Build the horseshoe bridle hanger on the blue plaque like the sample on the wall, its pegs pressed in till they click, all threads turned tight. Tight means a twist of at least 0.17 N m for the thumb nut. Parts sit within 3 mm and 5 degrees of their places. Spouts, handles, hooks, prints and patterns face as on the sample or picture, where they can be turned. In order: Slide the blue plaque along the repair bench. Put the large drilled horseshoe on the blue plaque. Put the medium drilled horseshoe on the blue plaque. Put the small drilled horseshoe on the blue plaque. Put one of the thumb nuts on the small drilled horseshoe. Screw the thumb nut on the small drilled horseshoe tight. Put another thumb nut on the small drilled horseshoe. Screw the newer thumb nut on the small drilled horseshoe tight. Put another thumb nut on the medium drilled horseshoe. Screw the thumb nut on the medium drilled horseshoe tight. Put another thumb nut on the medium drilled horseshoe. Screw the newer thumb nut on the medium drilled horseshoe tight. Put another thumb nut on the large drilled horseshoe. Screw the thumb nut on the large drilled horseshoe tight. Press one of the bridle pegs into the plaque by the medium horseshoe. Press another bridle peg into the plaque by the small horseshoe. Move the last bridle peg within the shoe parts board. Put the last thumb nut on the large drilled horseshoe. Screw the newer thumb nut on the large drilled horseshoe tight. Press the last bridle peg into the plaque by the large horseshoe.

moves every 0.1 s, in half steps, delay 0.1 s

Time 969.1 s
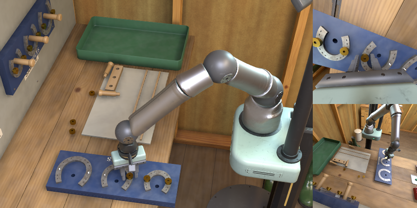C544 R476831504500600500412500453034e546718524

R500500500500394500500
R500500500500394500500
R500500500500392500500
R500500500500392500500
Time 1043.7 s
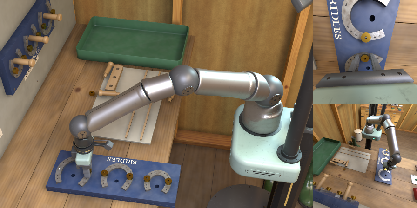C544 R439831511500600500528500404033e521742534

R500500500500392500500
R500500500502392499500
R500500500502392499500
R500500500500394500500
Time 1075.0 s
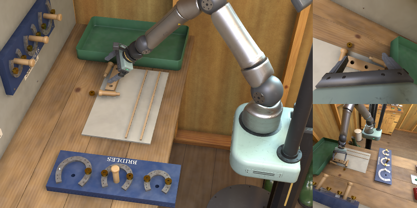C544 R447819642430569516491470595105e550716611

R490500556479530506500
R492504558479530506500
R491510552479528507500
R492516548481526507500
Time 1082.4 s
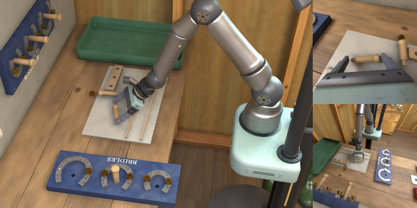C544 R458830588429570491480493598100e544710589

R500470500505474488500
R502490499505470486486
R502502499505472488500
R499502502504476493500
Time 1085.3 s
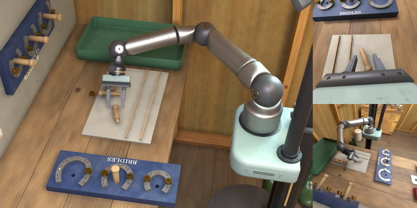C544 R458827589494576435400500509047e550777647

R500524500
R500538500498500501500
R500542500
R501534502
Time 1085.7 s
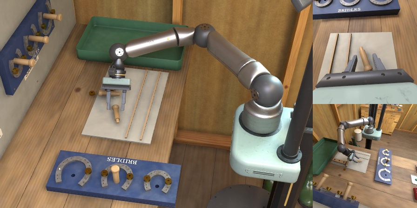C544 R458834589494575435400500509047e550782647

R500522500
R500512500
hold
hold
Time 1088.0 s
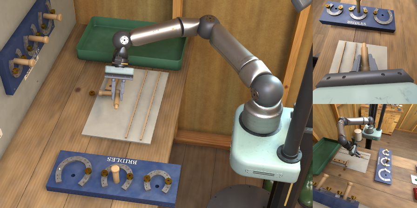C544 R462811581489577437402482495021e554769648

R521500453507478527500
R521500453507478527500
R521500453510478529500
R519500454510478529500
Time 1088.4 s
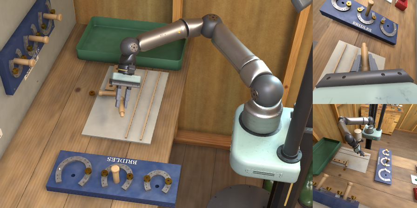C544 R467811570483578440410462477021e556769650

R519500454509476527500
R521500453511476526500
R521500453511478526500
R521500455511478526500
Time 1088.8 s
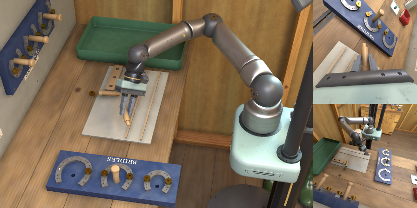C544 R472811560477578443426447458021e556768649

R519500456511478526500
R521498453511478526500
R521500453512478524500
R519500454514478523500
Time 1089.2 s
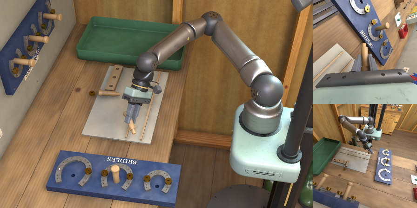C544 R476811550470578445446439442021e555764648

R519500454513478526500
R521500455513478526500
R521500455515478525500
R521500453517478525500e478476479
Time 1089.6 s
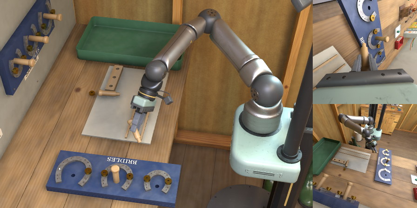C544 R481811539464577448470437428021e552759644

R521498453517478525500
R521498453516478523500
R521500453516478523500
R519500456517478525500e473478470
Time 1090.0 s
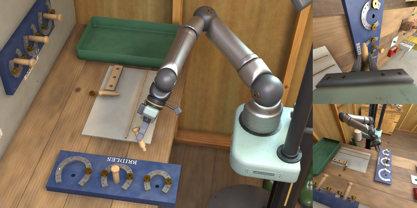C544 R485811529458577451494444417021e546752638

R519500456517478525500e473478468
R521500453518478522500e470476462
R521498453518478522500e469476459
R521498453518478522500e468478455
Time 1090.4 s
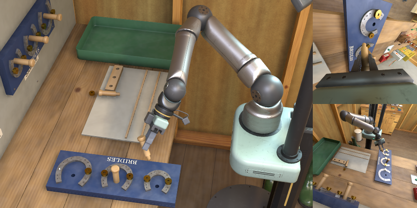C544 R491811517452575454522459411021e540747630

R519500454520480522500e467474451
R521500453520480522500e469472446
R521500455521480524500e471472444
R519502456521480524500e470474442
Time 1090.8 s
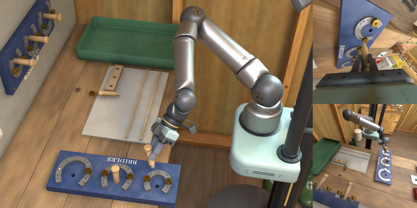C544 R495811508447573457539476411021e533741618

R519508454520480522500e469480438
R518522458519482518500e465492439
R516534465514484515500
R509534479509490510500
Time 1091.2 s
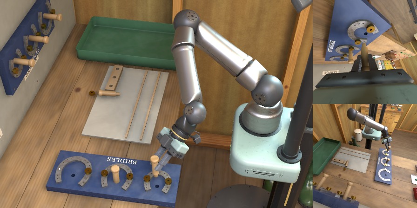C544 R499814498442570459554496416021e525739605

R505528495
R502518499
R500510500
hold
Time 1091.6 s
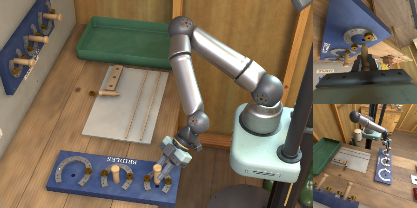C544 R500820497441570459557500418021e523742602

hold
hold
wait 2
R500508500
R498514501502500499500e491516498
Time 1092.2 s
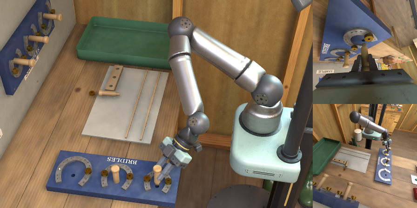C544 R500820497441569459557500418021e522742602

R498514501e493512496
R500512500e495506495
R502510499e495508497
R500510500
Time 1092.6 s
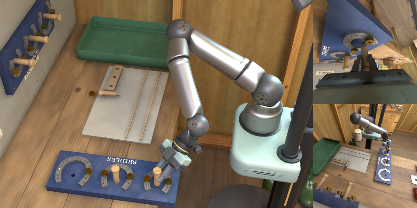C544 R500823496441570460556501417021e521745601

R500512500
R500512500
R500510500
hold
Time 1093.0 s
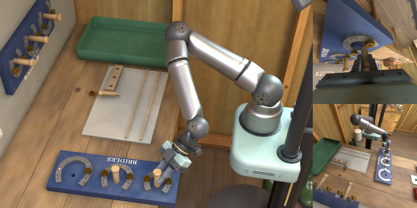C544 R500825497441570460556501417021e520746601

hold
hold
R500508500
R500512500
R499514498
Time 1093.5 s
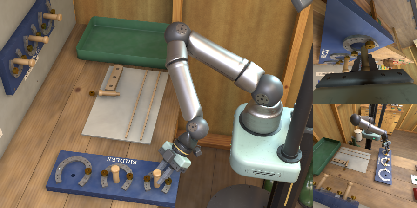C544 R500826497440569460557501418021e520747601

R498516499
R498516499
R498516499
R495518497
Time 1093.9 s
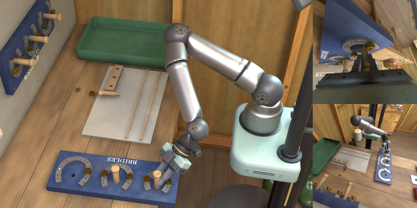C544 R500827496440569460557501418021e519748600

R495520497e491520498
hold
hold
R498510499
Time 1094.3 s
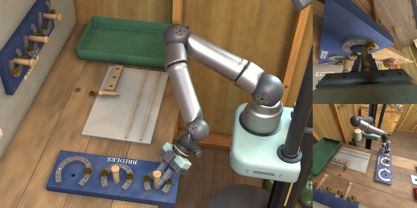C544 R500827496440569459557501418021e519749601

R500502500
R502500501
hold
hold
R502500501501500498516
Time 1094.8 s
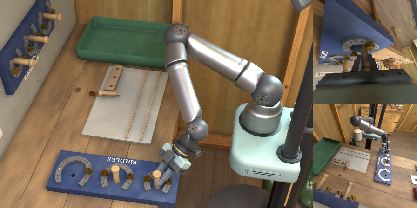C544 R499827496440569460557501418021e519748601

hold
hold
hold
hold
hold
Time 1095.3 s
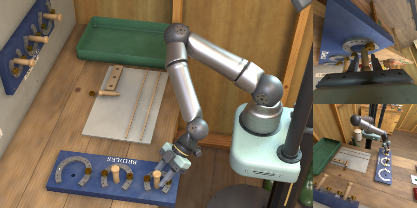C544 R500827497441570460557500418037e519747601

R503490503
R510476506e513482509
R518456514e525466518
R519442524497502497507e542454533
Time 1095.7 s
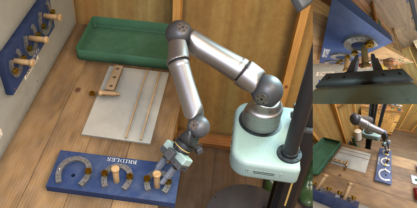C544 R502819499441570460556500417038e523743603

R507446542491510490500e552466563
R490462556483516484508
R475482562478518481500
R469496562478520479508e550526580
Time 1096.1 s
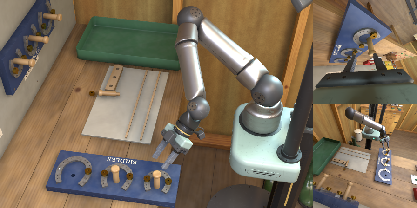C544 R500813510445572458547485413052e535739619

R464500561480520478500e546530573
R466500560478520479509e548528566
R466502560477520477500e550522557
R466502560479520476508e546526550
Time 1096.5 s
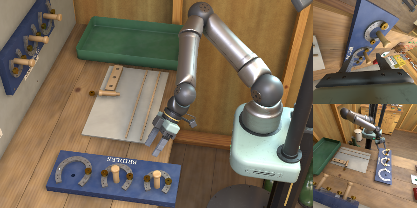C544 R493813523451574454528464411069e545745634

R466500560480520478500
R467500562480520478508
R469500562481522476500e538522534
R468502560483522475508e531530531
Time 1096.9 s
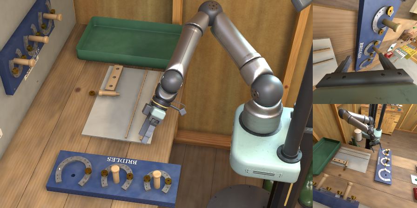C544 R485813537456575450506447415085e555751643

R468502560483520475500e526534528
R471500561483520475507e524540527
R471500561483520475500e521538524
R471502561483522475505e517536518
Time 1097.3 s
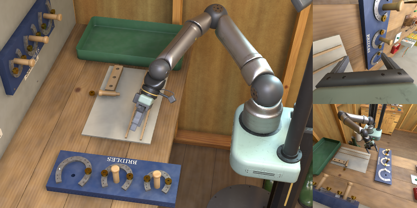C544 R478813551463576447482438424100e560759649

R471502561483522475500
R471500561483520475500
R471500561485520475500
R472500561487522474500
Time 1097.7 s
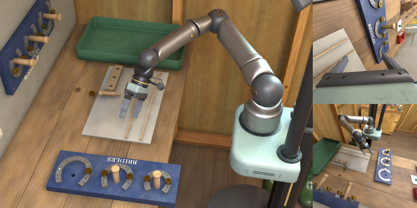C544 R472813565469576443458435437105e563766652

R472500561487522474500
R472500561487522472500
R474500560487520472500
R474500560487520472500
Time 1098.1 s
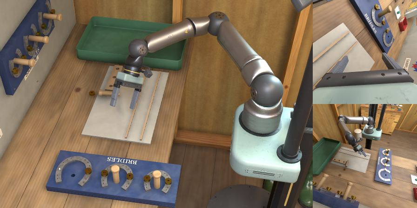C544 R466813578475575439435440453105e562770653

R474502560489522472500
R474502560489522474500
R474500560489520474500
R474500560489520472500
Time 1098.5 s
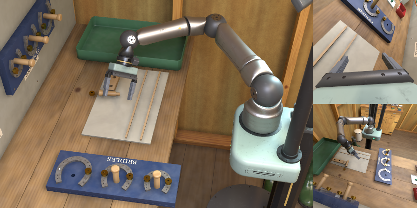C544 R459813594482574435415455472105e559771651

R474500560490520471500
R477500562492520471500
R479500561492520471500
R478500559490520471500
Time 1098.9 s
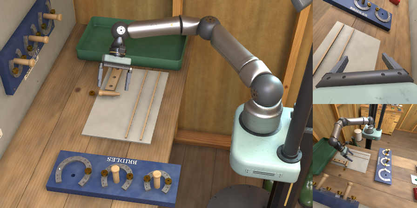C544 R454813606487573433405472487105e552771648

R476508560490520471500
R478520557493520473500
R482540544494516479500
R489554528496510486500
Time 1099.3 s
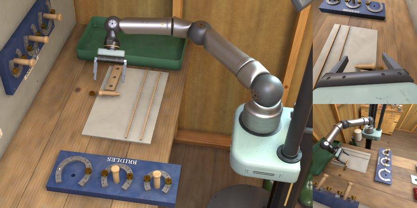C544 R450819619492570429400492503105e543775642

R495548512498504494500
R499532502
R500518500
R500510500
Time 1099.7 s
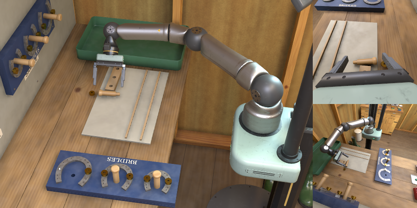C544 R449825620493570429400494504105e542780641

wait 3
R500500500
hold
hold
R500512500
R500524500
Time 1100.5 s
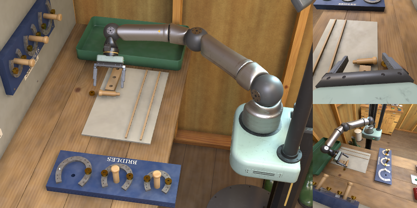C544 R449827620493570429400493504105e542780641

R501536502
R501542502
R500534500
R500520500
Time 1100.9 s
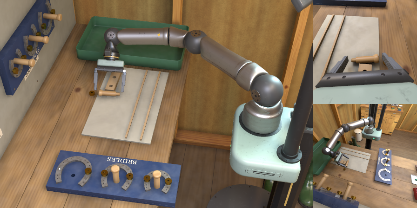C544 R449835620493570429400494504105e541785641

R500508500
R500504500
hold
R500500500500500500460
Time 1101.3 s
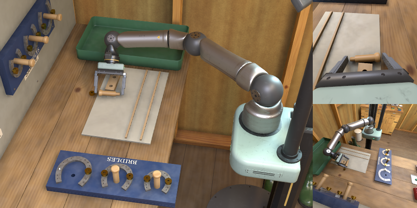C544 R449836620493570429400494504105e541785641

R500500500500500500460
R500498500500500500460
hold
R500500500
R500500500500500500460
R500502500500500500490
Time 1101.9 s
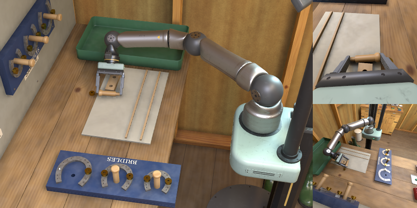C544 R449836620492570429400493504090e541785641

R500502500500500500490
R500502500500500500490
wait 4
R500490500500502500500
R501480498500504500500
R501474487501514502500
R502478475500526500500
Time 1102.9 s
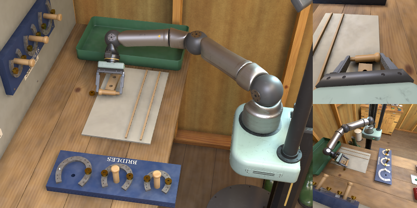C544 R449832619488571430401493509090e545783644

R505486470500534500500
R505494470500536500500
R505498470498536501500
R503500470498534501500
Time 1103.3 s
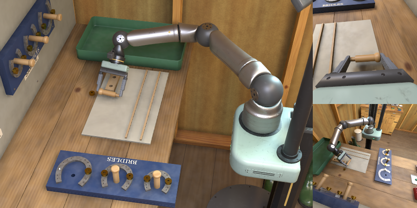C544 R450830613473571435406493532090e557778651

R503498470500534500500e537458513
R505500470500534500500
R505500470500536500500
R505500472500536500500
